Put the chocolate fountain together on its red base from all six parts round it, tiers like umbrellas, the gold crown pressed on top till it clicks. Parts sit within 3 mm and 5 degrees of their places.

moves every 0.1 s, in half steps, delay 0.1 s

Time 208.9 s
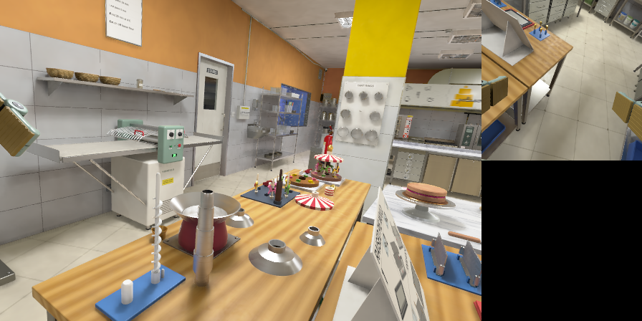C512 R446513296577562484493483402176e328365352

hold
B500500505
B500500519
B500500537
B500500553
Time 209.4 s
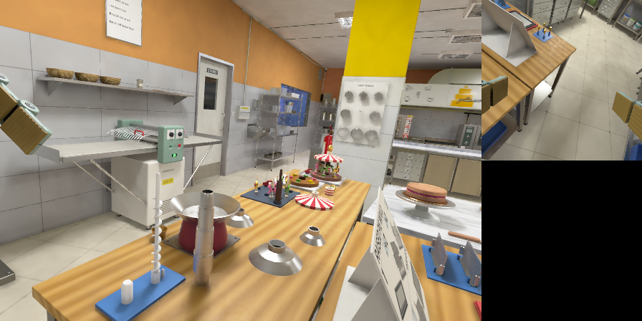C512 R450513304578562488499483402176e329365354

B500500563
B500500566
B500500562
B500500551
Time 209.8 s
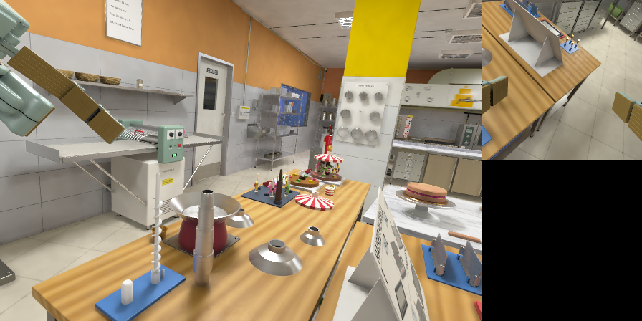C512 R462514335578562501516482403176e333365362

B500500535
B500500517
hold
hold
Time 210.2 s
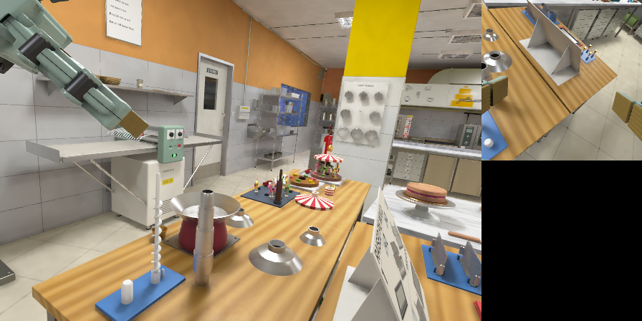C512 R465513346578562506522482404176e334365365

hold
hold
hold
R494506517500498503478
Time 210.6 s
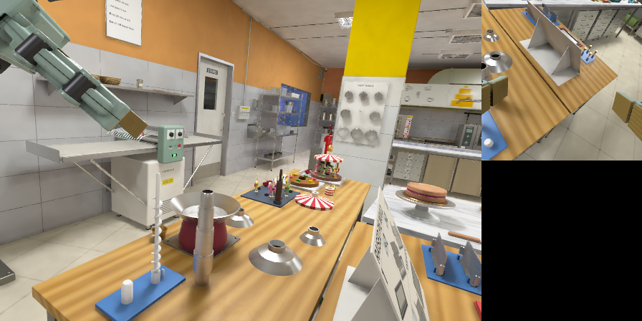C512 R464513346578562507523483404176e335365365

R490514538500494506460
R480524565501486510460
R474530582504480516460
R470532595505476520460
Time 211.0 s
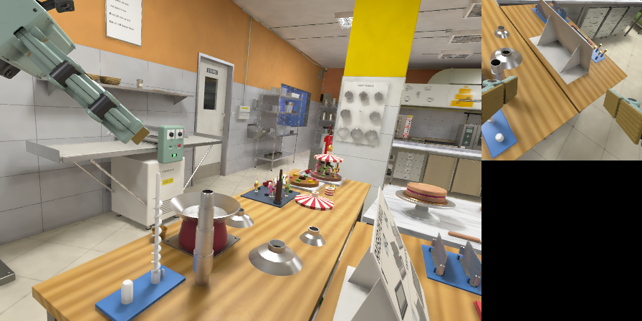C512 R461518357573567514531485406137e334364367

R468532599504474521460
R468534599503472523460
R468536599503470525460
R472540597503472525460
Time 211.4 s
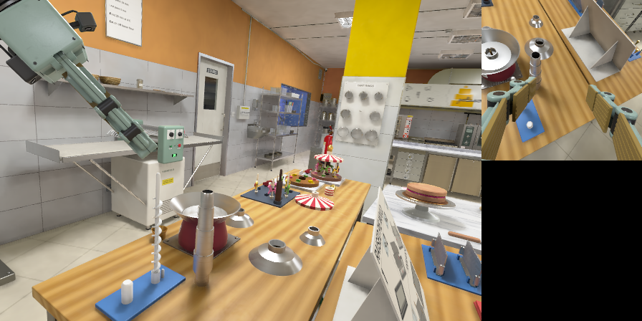C512 R454524378559577526549492413080e336364371

R478544592500474523464
R484544580501478518500
R490542566500484514500
R497534545501488510500
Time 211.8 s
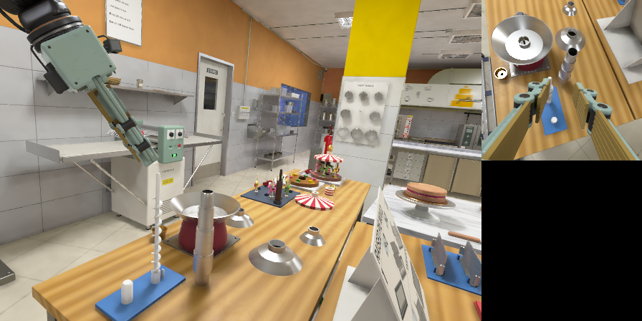C512 R450533394544584532561498421044e344366375

R500524531
R501514513503496503500
R499504504
hold
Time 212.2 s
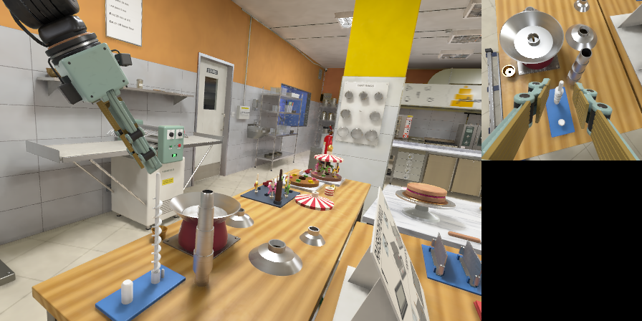C512 R450536399541585534564500423044e348368376

hold
R507518504
R511536509
R518550513
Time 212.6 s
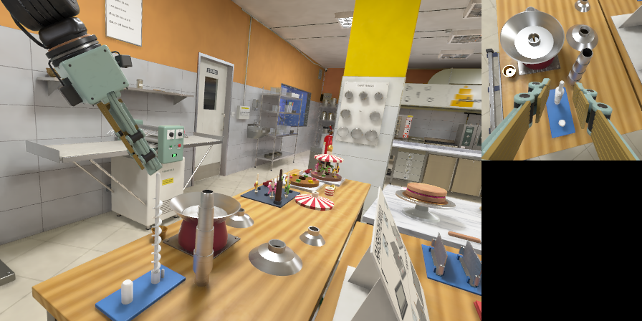C512 R451540399541585534564500423044e352369376

R518548516
R518542516
R520536514
R513524510
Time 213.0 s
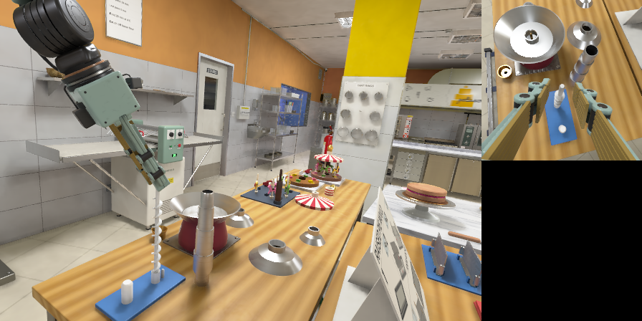C512 R455549402540585534564500423044e363374377

R508516506
R504508504
hold
hold
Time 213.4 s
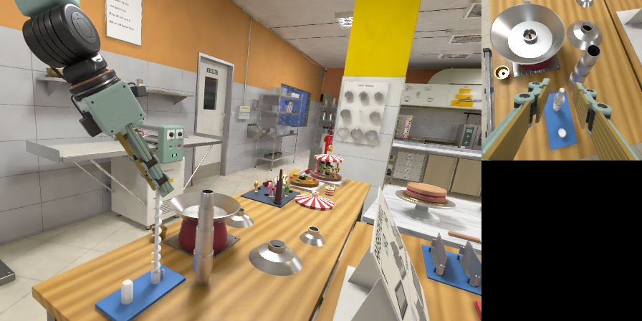C512 R456551404541585534564500423044e366375377

R499498499500500500460
R500500500500500500460
R500500500500500500460
R500500500500500500460
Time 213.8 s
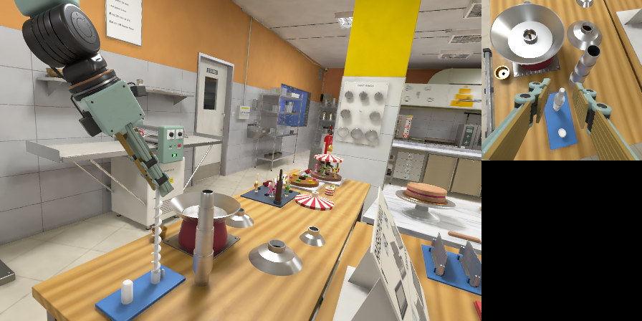C512 R456551404541585534564500423031e366375377

R500500500500500500469
R500500500
hold
hold
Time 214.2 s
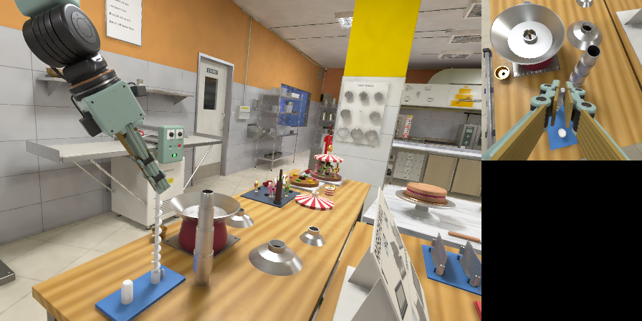C512 R456551404541585534564500423008e366375377

hold
hold
R500484500
R500464500
R499436499
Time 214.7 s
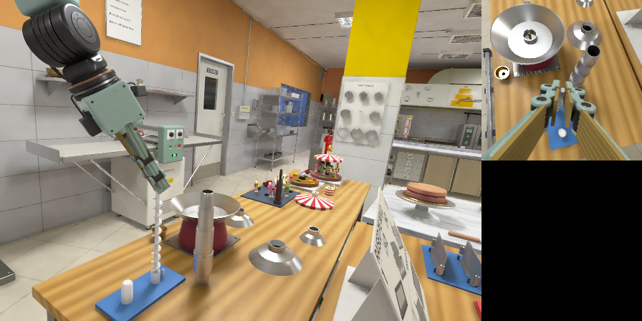C512 R456549404541585534564500423008e363374377

R500420503
R507406516500498500500
R512402533500496500500
R522408554500494500500
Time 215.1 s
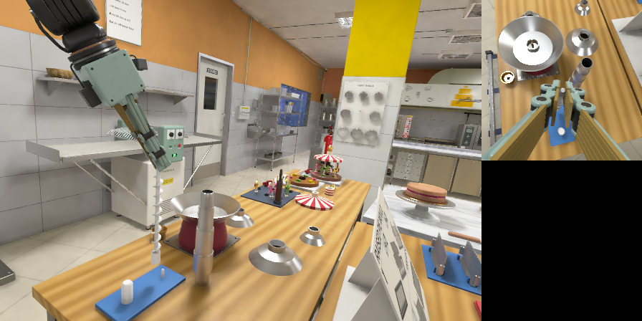C512 R457532405540585534565500424008e347367379

R528416568501492499500
R532428581503492497500
R535436587504492499500
R535446592504490499500
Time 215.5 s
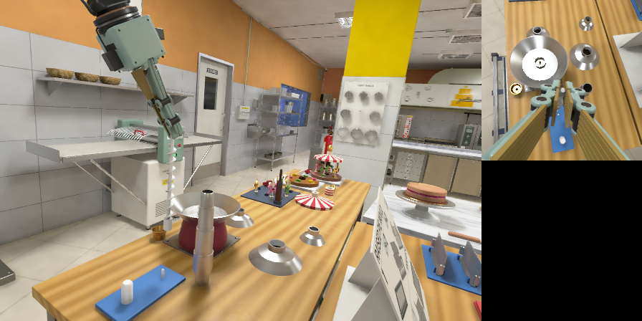C512 R462516420538586535568499427008e341366384

R539454596504490499500
R539464599504490496500
R539472602504492496500
R537490601506492497500
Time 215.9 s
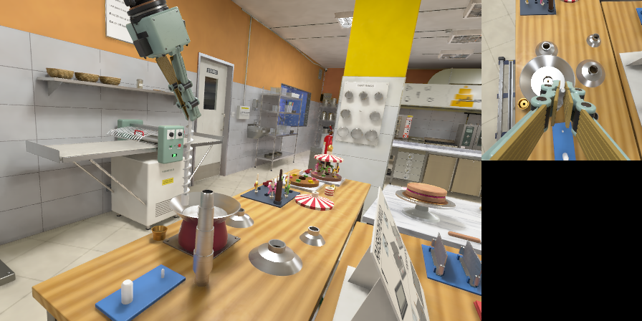C512 R470507439536586537573499431008e345367391

R537508598504492499500
R533526585504492499500
R526538570
R517544545504496499500
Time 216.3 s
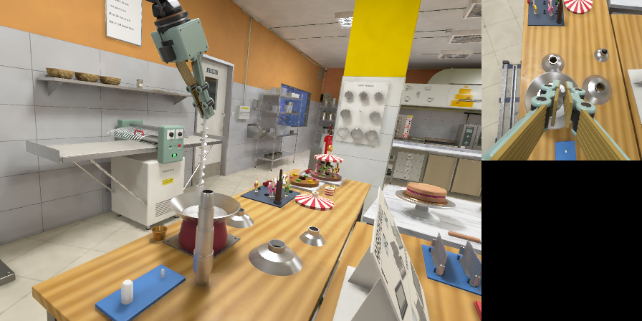C512 R477509458533586539576500435008e355372398

R511544528
R506538511
R501528504
R499516499501500499500
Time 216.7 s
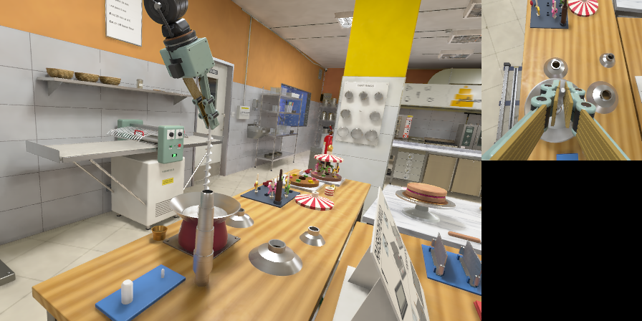C512 R479517464534585541577500436008e361374401

hold
hold
hold
R501510501499500501500
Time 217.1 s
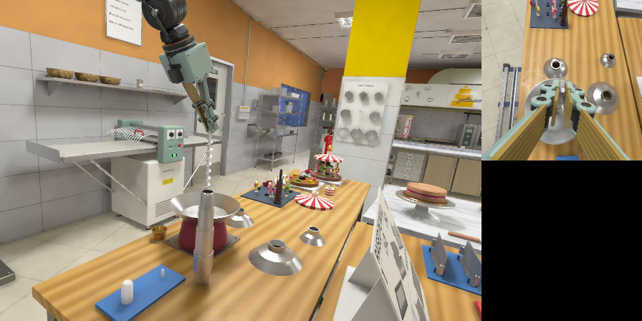C512 R479519464534585541577500436008e361374401

R500520503
R500524503
R499522499
R499522499
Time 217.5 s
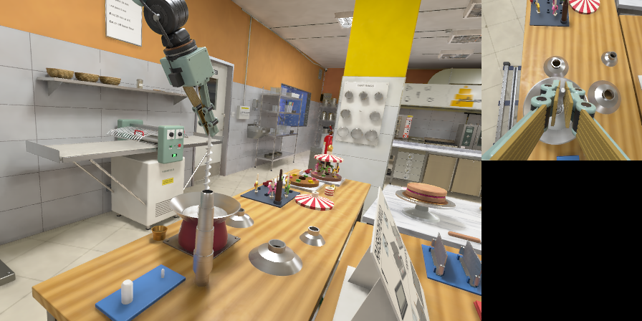C512 R479522464534585541577500436008e364376402

R500526500
R500524500
R500518500
R500510500
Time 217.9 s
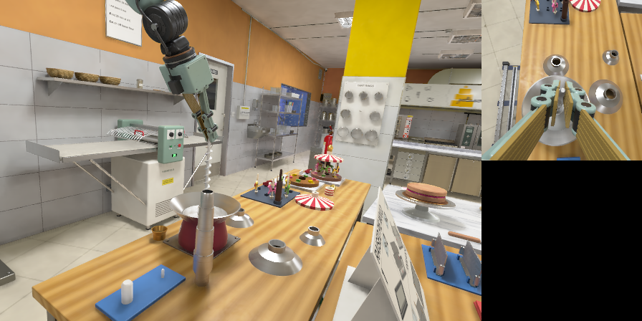C512 R479527464534585541577500436008e366377403

hold
hold
R500502500499500501536
hold
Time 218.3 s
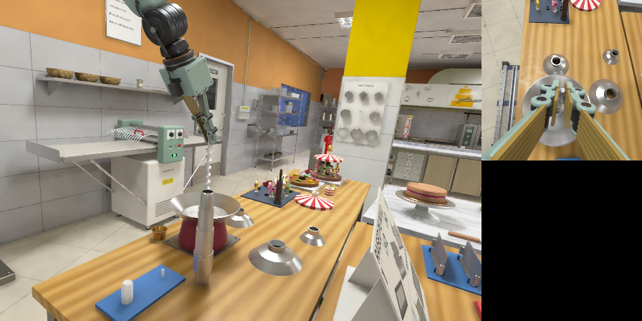C512 R479528464534585540577500436008e367377403

hold
hold
hold
hold
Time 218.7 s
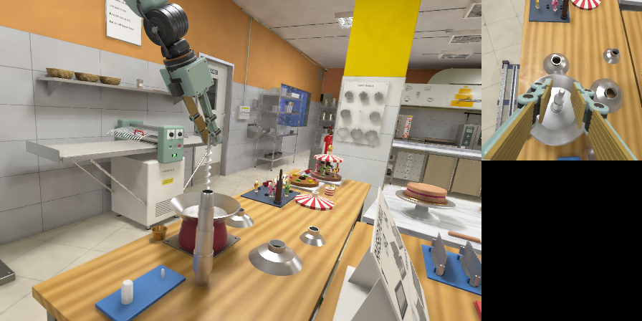C512 R479528464533585540577500436044e367377403

hold
hold
hold
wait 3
R492484491
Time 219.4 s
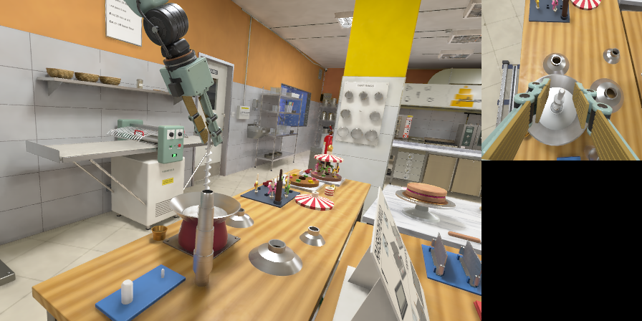C512 R479528464533585540577500436044e367377403

R485468479
R473450456501502499500
R469452435501502499512
R471468413500504500500
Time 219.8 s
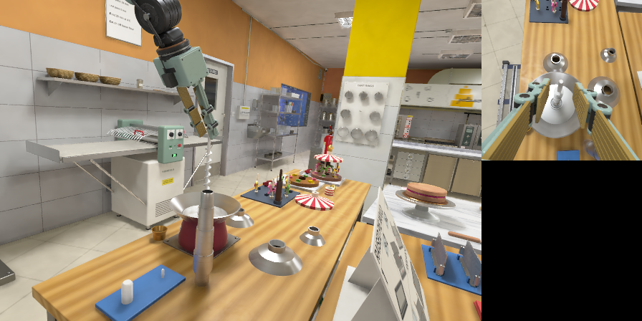C512 R474520456535585540576500435045e358372397

R475488401501506501522
R485514397500508503500
R488530397499508501507
R492544401499508501500
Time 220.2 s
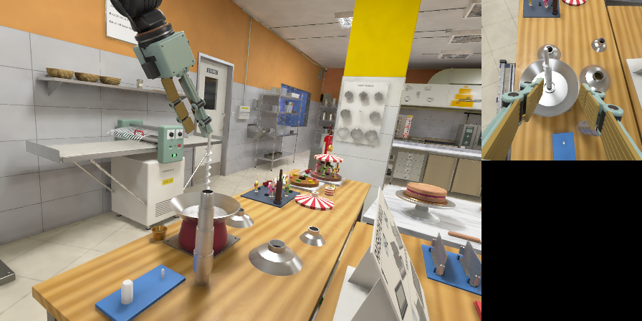C512 R471520435537584540573500432074e353370389

R497554402499510501500
R501560404499510501500
R502566411497508500500
R506570415497508500500
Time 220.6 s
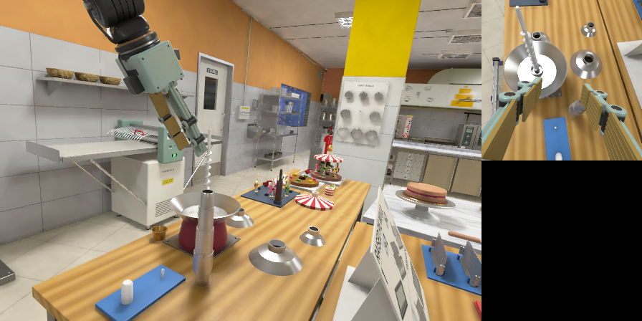C512 R471531416539583539569501428074e359372381

R508572422497508500500
R512568435497508500500
R512560452497506500500
R512548469497504500500
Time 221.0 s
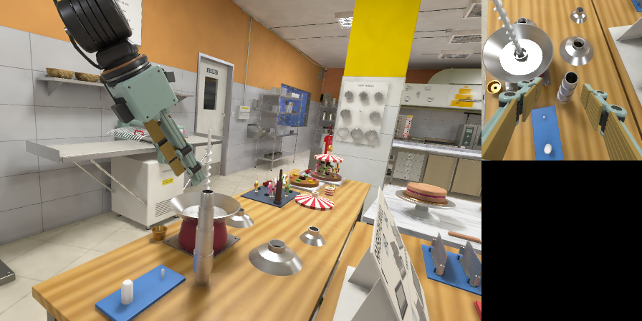C512 R473545402541583537566501425074e371378375

R509534480497504500500
R503518492
hold
hold
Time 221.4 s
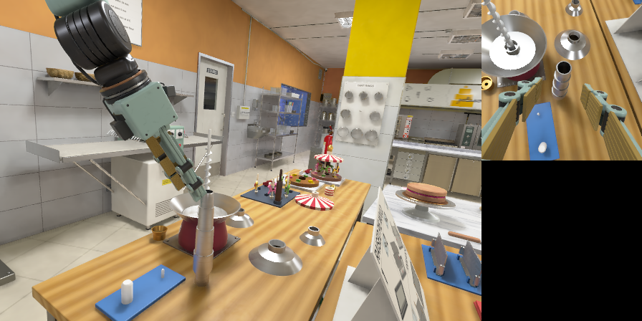C512 R474550399542583536565501424074e375380374

hold
R510518507
R520536514
R531556523
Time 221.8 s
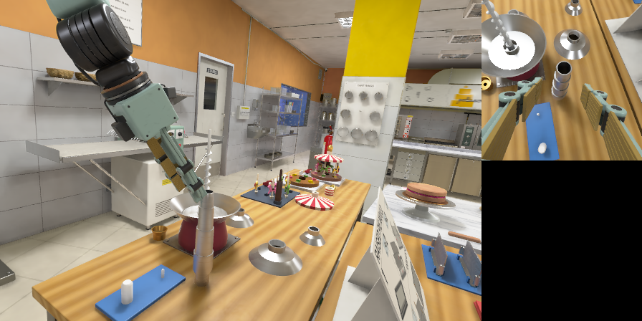C512 R476553401542584536565500424074e379382375

R531562526
R529562527
R530558524
R525546520
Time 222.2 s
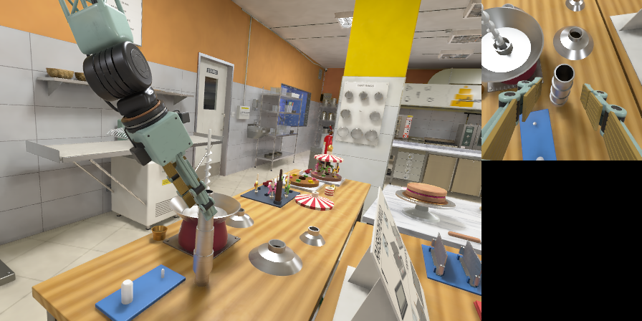C512 R482566406541584536565501424074e392391378

R521538516
R514528511
R510518507
R504508504
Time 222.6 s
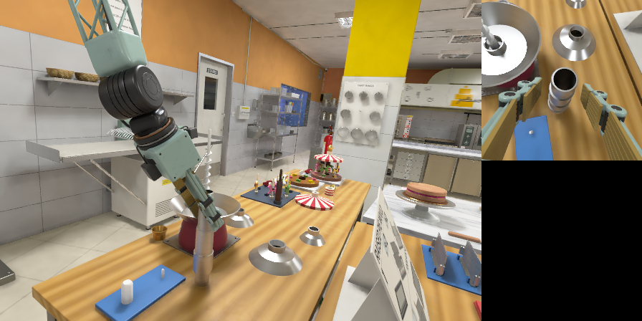C512 R486572409541584536565500424074e398396379

hold
hold
R500498500500500500460
R500500500500500500460
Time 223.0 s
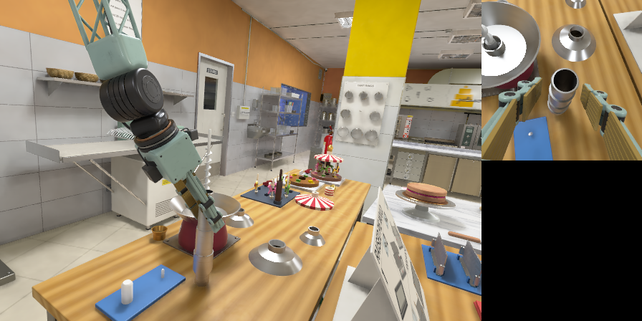C512 R486573409542584536565500424074e399396379

R500500500500500500460
R500500500500500500460
R500500500500500500469
hold
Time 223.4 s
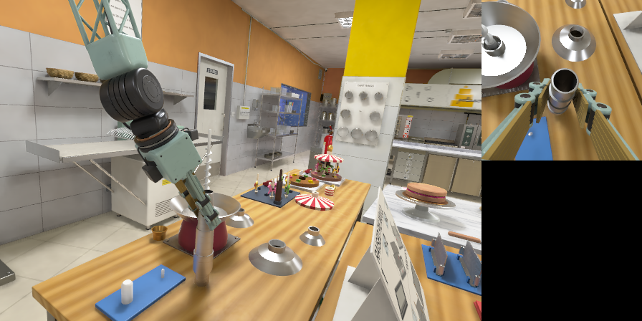C512 R486573409542584536565500424039e399396379

hold
hold
hold
hold
R500482500
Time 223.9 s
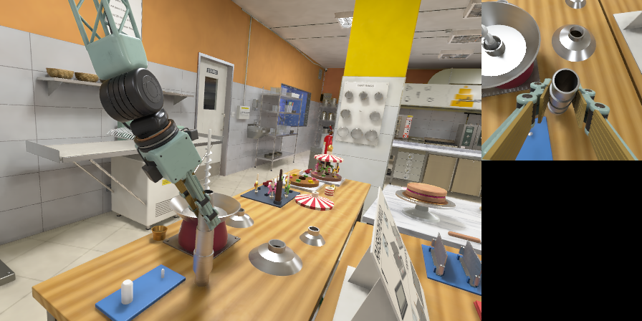C512 R486573409542584535565500424038e399396379

R500460500
R500432500
R501412501
R500394506500498500500
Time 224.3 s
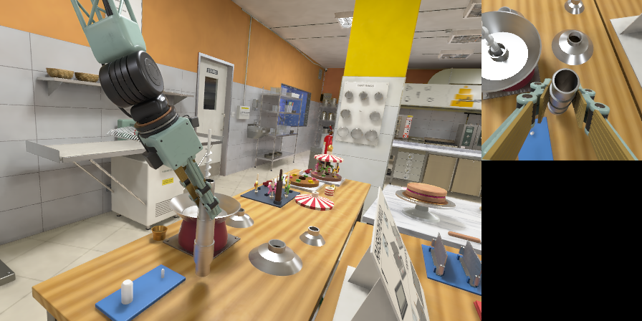C512 R486561409541584535565500424038e389389380

R497384511501496499500
R497384520501494499500
R498384527501494499500
R498386530500494500500
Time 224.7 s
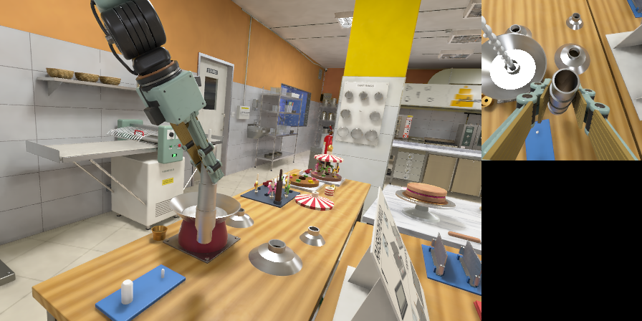C512 R485537413540584537567500426038e372378381

R497384531501494499500
R497386534501492499500
R498388535501492499500
R497388537501492499500
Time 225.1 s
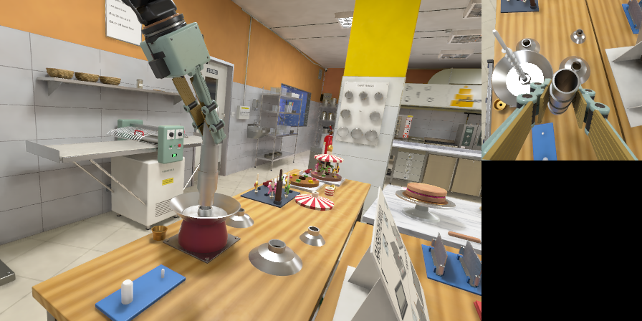C512 R484514419539584538570500429038e357371383

R497388537503492500500
R497388540504492499500
R497390542503492497500
R495390547503492497500
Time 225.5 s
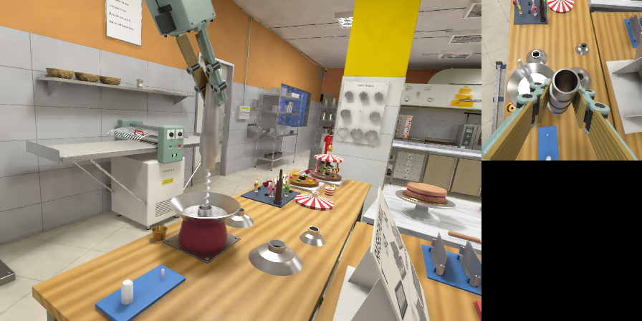C512 R483491427536584540574500433038e347367384

R495392549501492499500
R495400558503492500500
R495408569504492499500
R492424583504494499500
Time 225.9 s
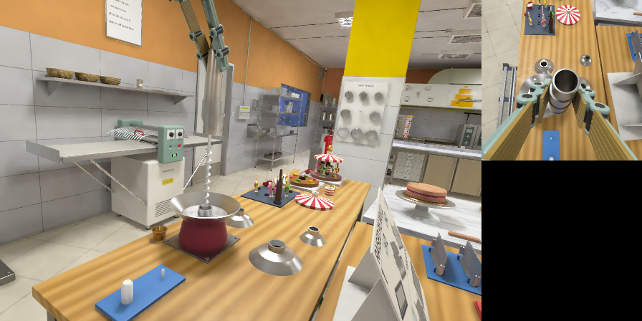C512 R482470439534584541577500436038e341366387

R491446593503494497500
R491478593
R491502585504496499500
R492524564504496499500
